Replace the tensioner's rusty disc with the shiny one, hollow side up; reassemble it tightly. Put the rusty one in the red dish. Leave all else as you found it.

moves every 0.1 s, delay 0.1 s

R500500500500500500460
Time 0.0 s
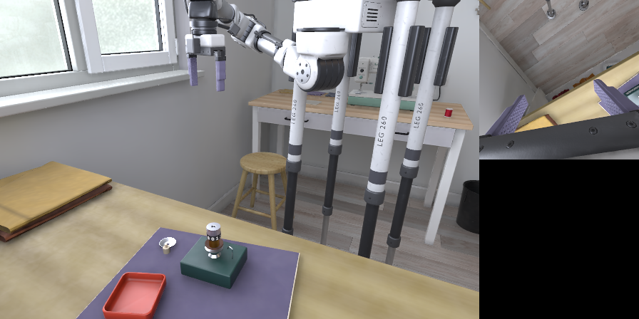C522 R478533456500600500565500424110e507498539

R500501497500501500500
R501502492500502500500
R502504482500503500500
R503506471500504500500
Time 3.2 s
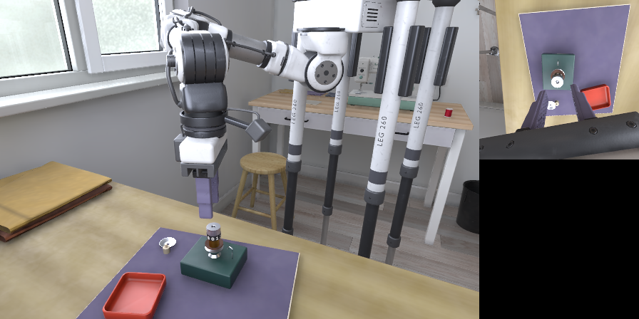C522 R488567358500600500478500402038e470498447

R502516501500550500500e501498499
R501516500500548500500e502497497
R501514500500540500500e502497497
R501511500500529500500
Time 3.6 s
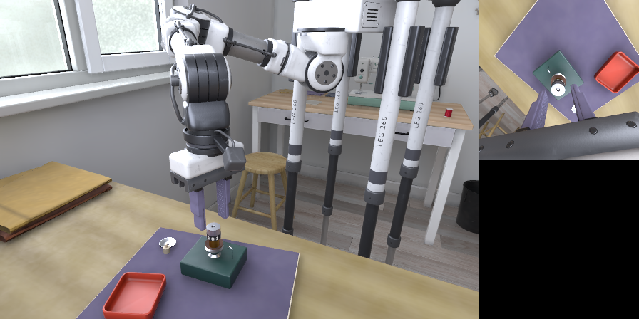C522 R488573358500600500422500438038e470497446

R500509500500516500500
R500508500500506500500
hold
R501502500
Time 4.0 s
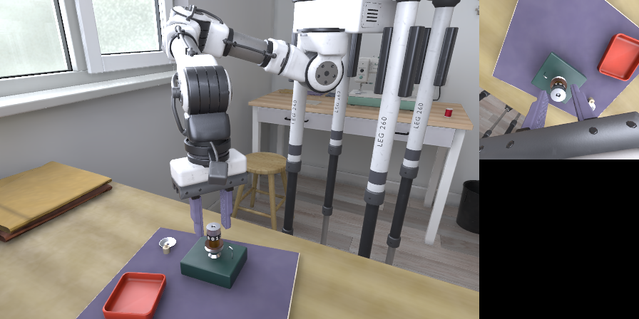C522 R488577358500600500411500455038e470497445

hold
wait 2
R500499501500500500462
hold
hold
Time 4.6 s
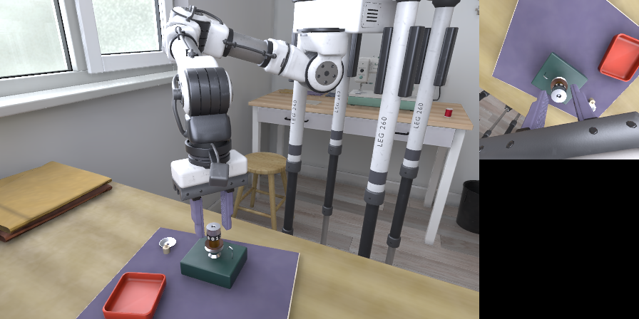C522 R489577358500600500411500455038e470497445

hold
hold
hold
R500500500500499500500
R500501500500496500500
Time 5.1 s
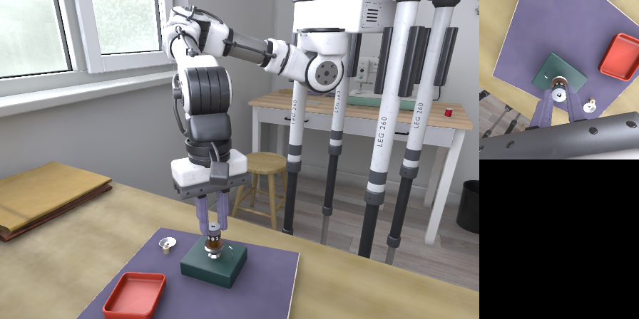C522 R489577358500600500411500455022e470497445

R500503500500492500500
R500503500500487500500
R500503500500483500500
R500503500500480500500e499503500
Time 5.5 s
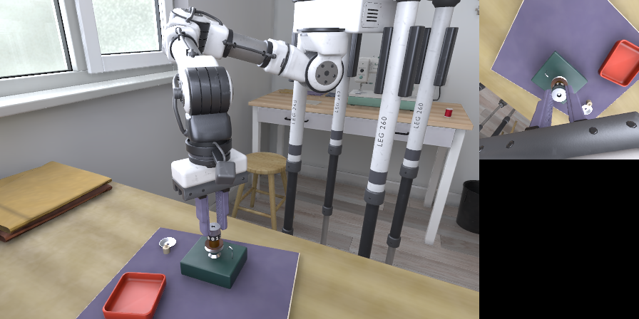C522 R489577358500600500417500444022e470498445

R500503500500480500500
R500503500500486500500
hold
hold
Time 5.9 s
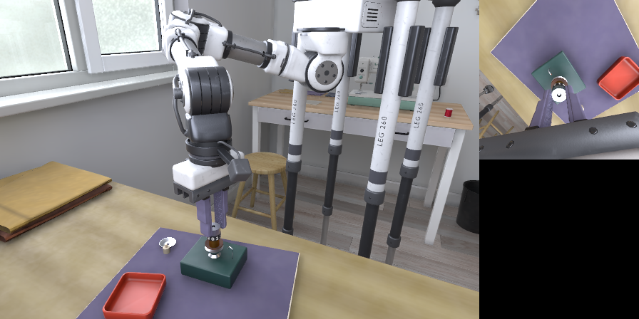C522 R489577358500600500432500427022e470499445

hold
R500503500500489500500
R500503500500476500500
R500503500500460500500e498507501
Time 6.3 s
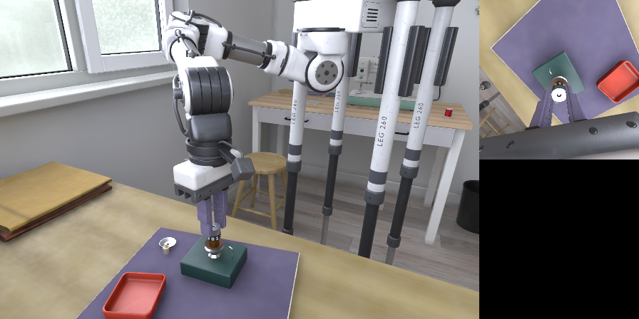C522 R489577358500600500439500421022e470500445

R500503500499450499500
R500502500499444499500e497509503
R499502500499442499500
R499502499499442500500e498509500
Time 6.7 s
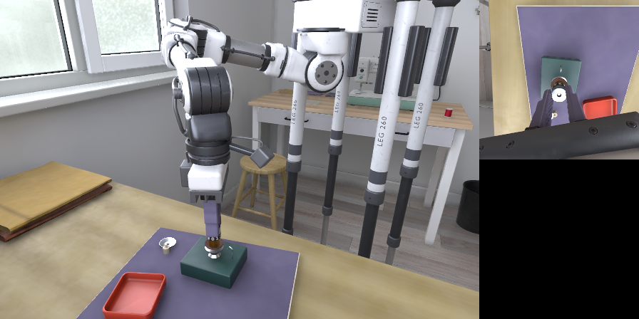C522 R489577359500600500504500400022e469503446

R499502499499442500500
R499502499499442500500e498508502
R499502499499442499500
R500502499499442499500e498508502
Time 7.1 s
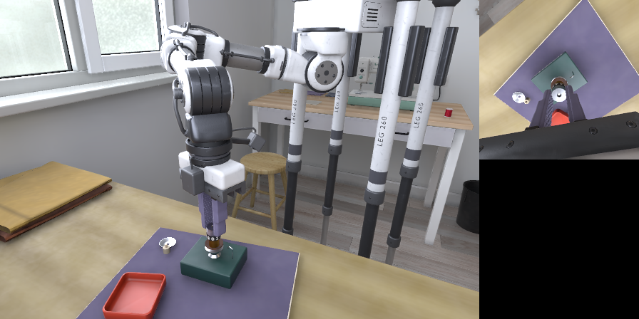C522 R489577359500600501575501434021e468506446

R500502499498442499500
R500501499498442499500e498508503
R500501499499442499500
R500501499499442499500e499506501
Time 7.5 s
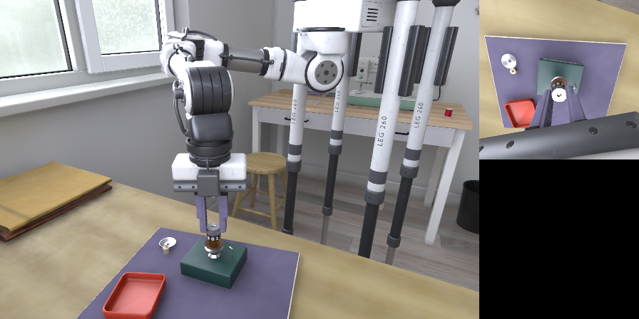C522 R489577359499600500600501509021e467509446

R500501499499443499500
R500501499499443499500e499505502
R500501499499443499500
R500501499500442499500e499506501
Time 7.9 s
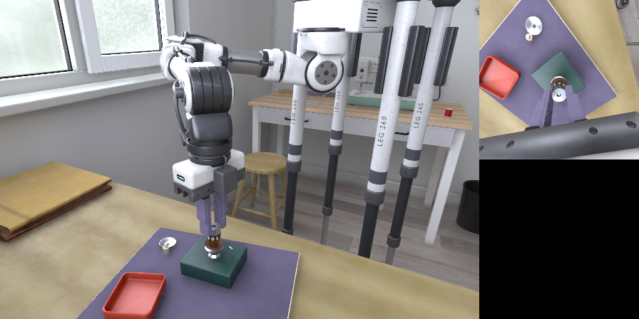C522 R489577359499600500563501578021e467512447

R500501499500443499500
R500500499500443499500e500503499
R500500499500443499500
R500500500500442499500e500503499
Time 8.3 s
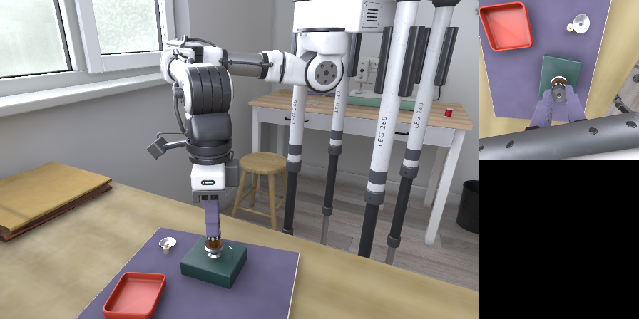C522 R489577358500600500487500599021e467514447

R500500500500443499500
R500500500499443499500e500503499
R500500500499443499500
R500500500499442499500e500502500
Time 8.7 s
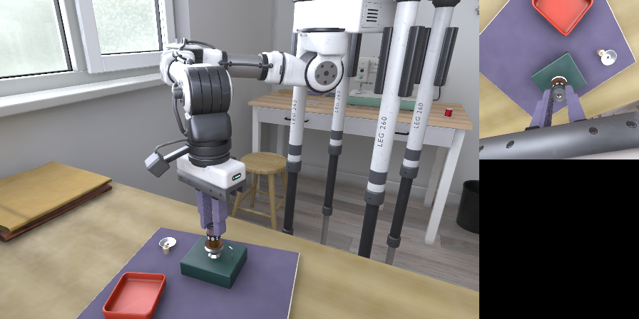C522 R489577358500600500419500559021e467515447

R500500500499444499500
R500500500499454499500
R500500500499467499510
R500500500499482499508e499501503
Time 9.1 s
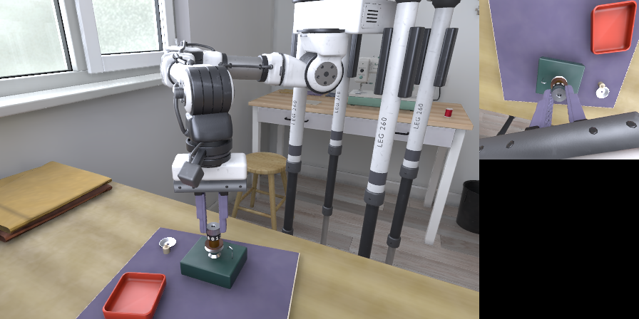C522 R489577358499600501400499493021e467517446

R500500500499493499500
hold
R499500500500500499500
hold
hold
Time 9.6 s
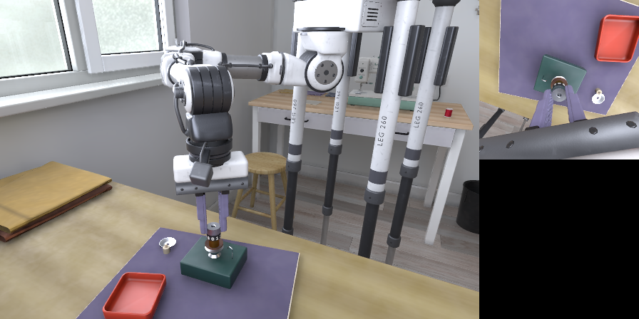C522 R489577358499600500402499482021e466517447

hold
hold
R501500500
R501500500500503500500
